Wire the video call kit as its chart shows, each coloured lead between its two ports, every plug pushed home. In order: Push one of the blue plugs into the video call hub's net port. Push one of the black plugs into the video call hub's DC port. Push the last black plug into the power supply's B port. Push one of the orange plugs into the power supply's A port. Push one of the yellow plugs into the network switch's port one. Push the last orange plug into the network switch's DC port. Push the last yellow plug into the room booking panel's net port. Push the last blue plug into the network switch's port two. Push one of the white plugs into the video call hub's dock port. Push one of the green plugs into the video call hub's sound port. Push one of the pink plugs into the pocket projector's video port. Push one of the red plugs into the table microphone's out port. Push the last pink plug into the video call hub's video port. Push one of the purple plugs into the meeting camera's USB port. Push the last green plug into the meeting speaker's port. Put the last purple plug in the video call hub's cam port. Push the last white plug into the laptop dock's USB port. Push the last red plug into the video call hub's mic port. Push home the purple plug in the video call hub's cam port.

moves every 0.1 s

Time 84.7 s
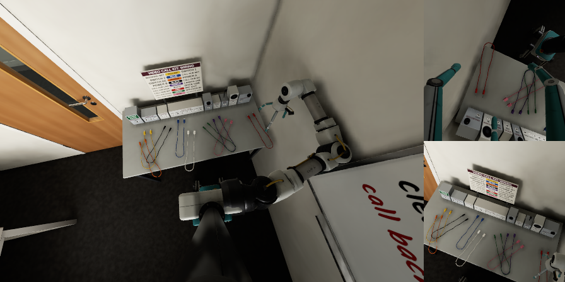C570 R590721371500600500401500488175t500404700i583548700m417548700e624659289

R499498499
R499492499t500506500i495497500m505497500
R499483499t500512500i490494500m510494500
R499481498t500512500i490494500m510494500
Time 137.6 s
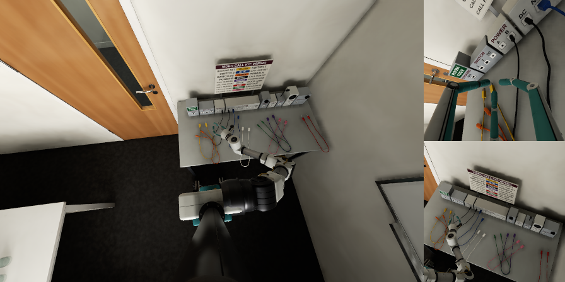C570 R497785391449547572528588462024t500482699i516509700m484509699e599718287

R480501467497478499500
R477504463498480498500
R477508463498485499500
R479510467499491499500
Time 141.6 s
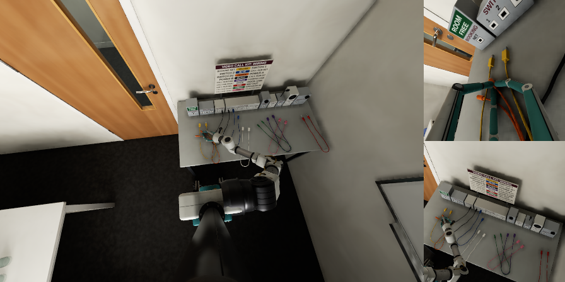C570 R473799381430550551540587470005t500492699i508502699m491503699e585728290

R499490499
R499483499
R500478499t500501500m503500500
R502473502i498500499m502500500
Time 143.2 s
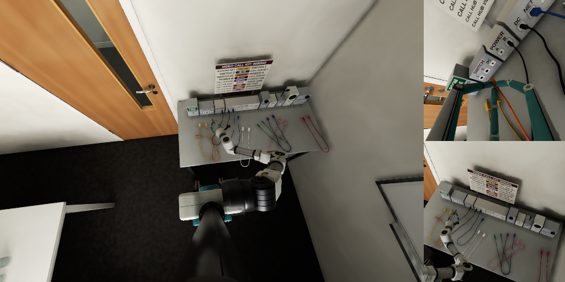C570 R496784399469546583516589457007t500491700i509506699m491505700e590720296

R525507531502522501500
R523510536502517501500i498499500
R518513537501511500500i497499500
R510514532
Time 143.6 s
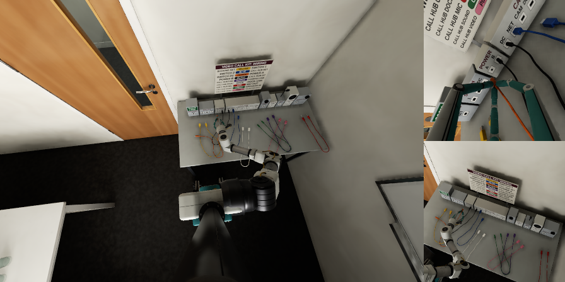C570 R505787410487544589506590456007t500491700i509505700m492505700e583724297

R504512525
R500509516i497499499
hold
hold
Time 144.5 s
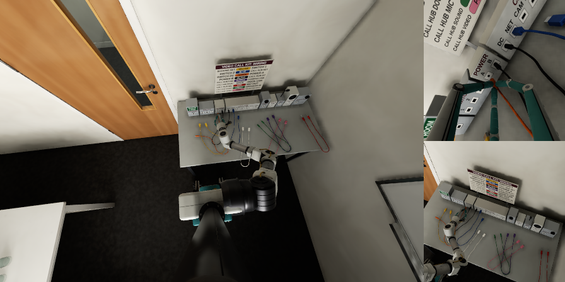C570 R506791418489544589506590456006t500491700i508505700m492505700e578725300

hold
hold
R500496502501500500500i496499498
R501494505
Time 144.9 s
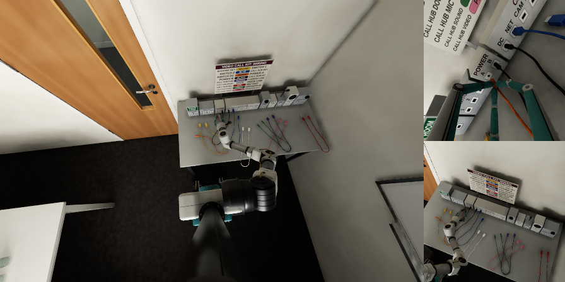C570 R506791418489544589506590456006t500491700i508505700m491505700e578725300

R500494506
R499496506i497499499
R498499504m504499498
R498500503
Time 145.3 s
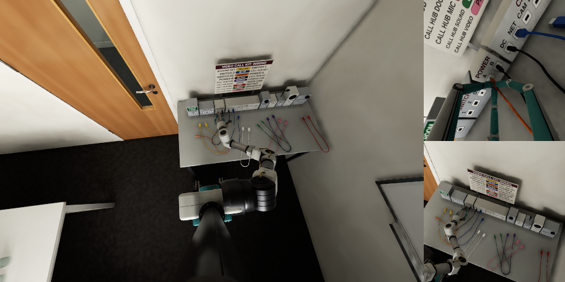C570 R507790420489544589506590457006t500491700i508504699m491505700e578725301

R497501502
R498500503
R498499503
R498498504
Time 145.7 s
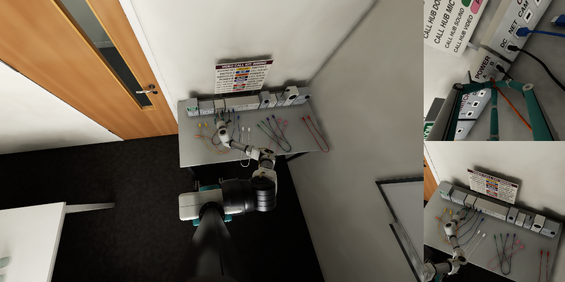C570 R506790421489544589505590457006t500491700i508504699m492505699e577725301

R498497504
R498497505m503499500
hold
R499498504
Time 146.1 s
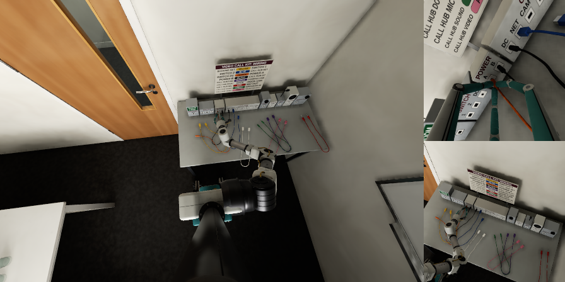C570 R506790423488544589505590457007t500491700i508506699m491506699e576725302

R499498503501500500500
Ri497498500m504498499
Ri497497500
hold
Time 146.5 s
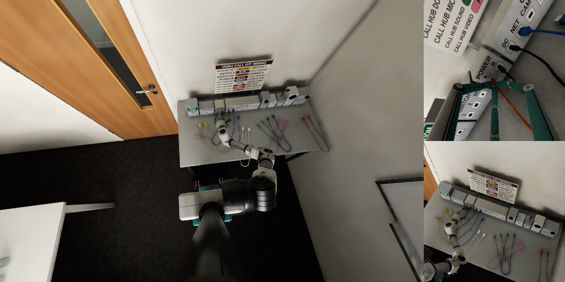C570 R506790423488543589506590457007t500491700i508506700m492506700e576725302

Rt500504500i499498500m502498500
Rt500506500i500499500m500499500
Rt500506500
Rt500506500
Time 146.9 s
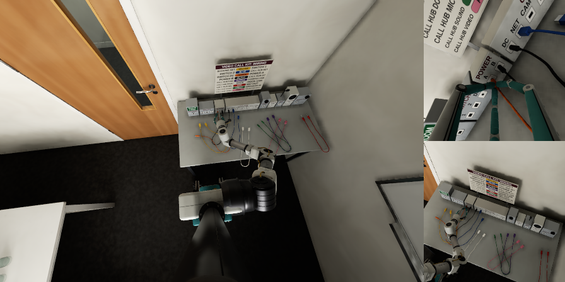C570 R506790423488543589505590457004t500496700i508506700m491506700e576725302

Rt500503499i497496499m504497499
R500497504t500508496i490492496m510493496
R500497505m511492496
R499496507t500507497
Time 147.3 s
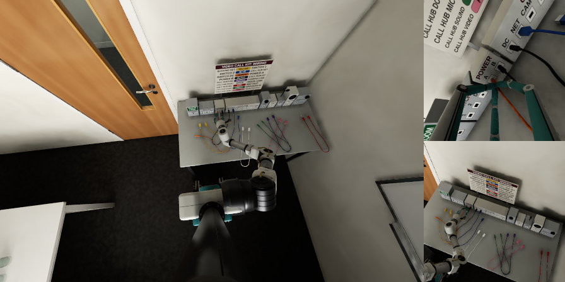C570 R506790423488543589505590457002t500499699i508507700m491506700e576725303

R499495508
R499495510
R500495511
hold
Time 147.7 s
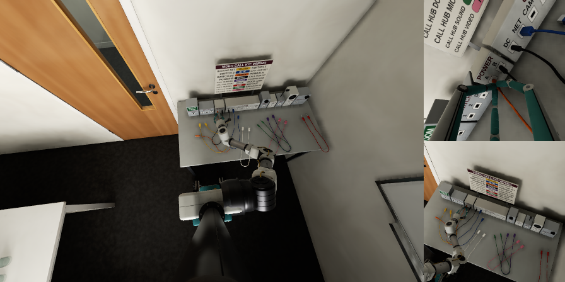C569 R505789425488543589505590457000t500501698i508504699m493505699e575725304

Ri490494496
Rt500507497i488494495m511493495
Ri487493495m513493495
R499499499t500509496i486492494m514492494
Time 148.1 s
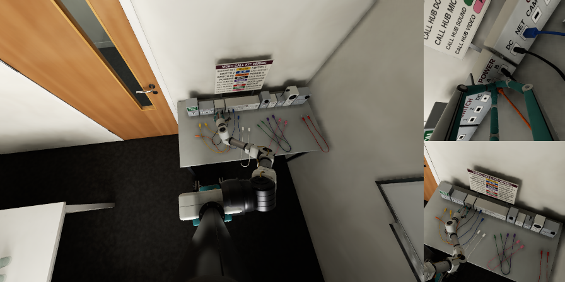C570 R506789426488543590505590457000t500500698i507504699m493504699e574724304

Rt500510496i485491493m515491493
Rt500511496i483491493m517490493
Rt500508497i487493494m513492494
Rt500501499i495498498m505498498
hold
Rt500501499i495499498m504498498
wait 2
R499498500i495498498
R499498502
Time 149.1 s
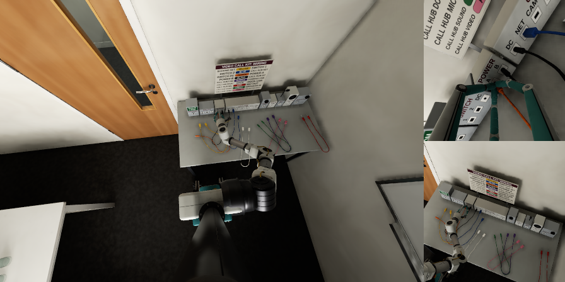C570 R505789426488543590505590457000t500499698i508504699m492504699e574725304

R499497503
R499497504
R499497503
R498497503
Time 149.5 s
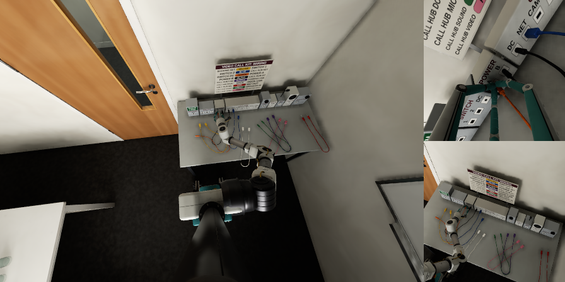C570 R505789428488543590505590457000t500499698i508504699m492504699e574724304

Ri495499499
Rt500501500
hold
Rm504498498
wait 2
R499498501
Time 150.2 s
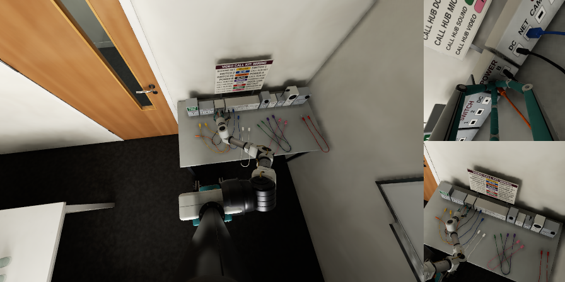C570 R505789428488543590505590457000t500498698i508504700m492504699e573724305

R499497502
R499497503
R499497504
R499497504
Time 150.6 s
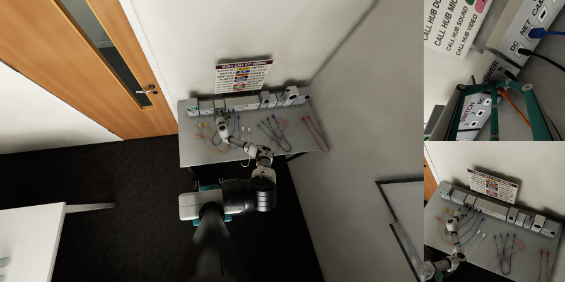C570 R505788430488543590505590457000t500499698i508504700m492504699e573724305

R499497504
Rt500504498i492496496m508496497
Rt500510496i485491493m516491494
Rt500513494i479487490m521488490
hold
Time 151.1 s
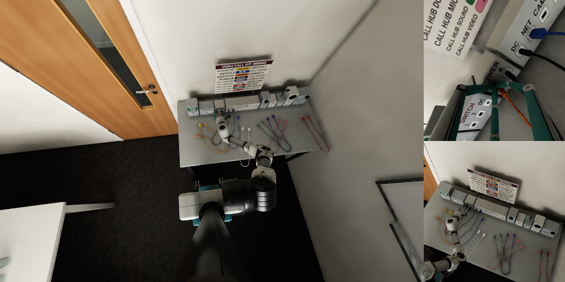C570 R505788430488543589506590457000t500501697i506505698m494505698e572724306

Rt500513495m519487491
Rm519487491
R499498502t500496503i501499501m499498501
R499497504i498497501m502497501
R499497506t500497502
R499497508i496496500m504496500
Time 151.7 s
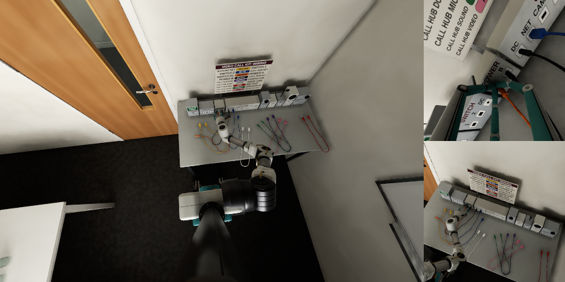C569 R505788430488543589506590457000t500500698i507506700m493506700e572724307

R498496509m505495499
Ri495495499
hold
R499497509
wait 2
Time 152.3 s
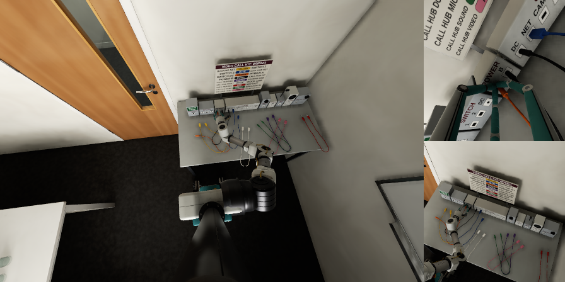C569 R505788431488544589506590456000t500500698i507506700m493506700e572724307

R499497504t500488501i501498499m498498499
R500497500t500482501i505500499m494500499
R500499497503500500500t500479502i506500499m493500499
R501501493505500501500t500479503i506501500m494501500
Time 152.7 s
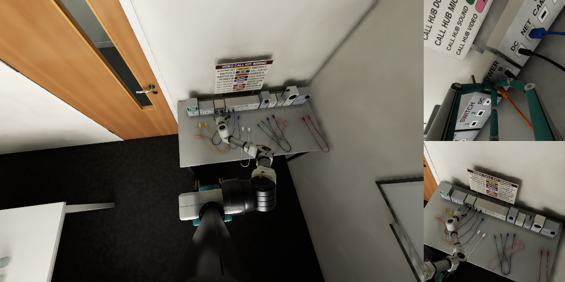C570 R505788429488543590506590458012t500491697i512506699m487506699e573724306

R501502491506500501500t500481504i502501500m499501500
R501503490506500501500t500486503i499501500
R501505490506500501500t500490503
R501505489506500501500t500496502m501500500
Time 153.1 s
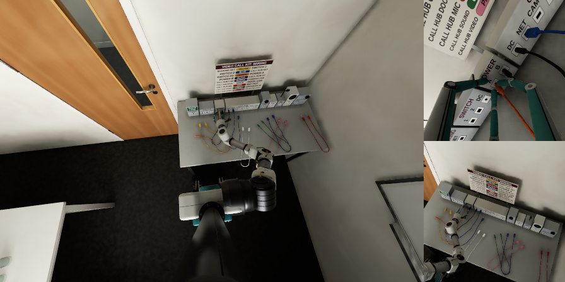C570 R505789426488536592504593464023t500474701i512507699m487507699e573726302

R501506488506501501500t500505500
R501506487506501501500t500510499
R501505488506500501500t500510499i500501501
R501506488506500500500
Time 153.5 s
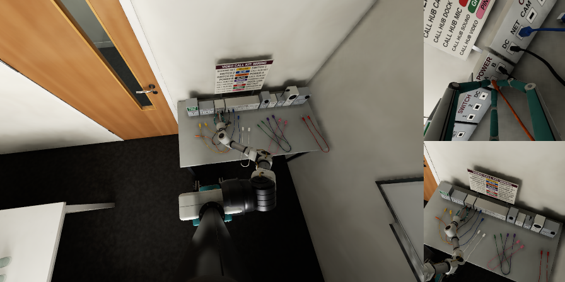C570 R506791423488530595503595470016t500484700i512507699m487507699e572728300

R501506488506500500500
R500505488506500501500
hold
hold
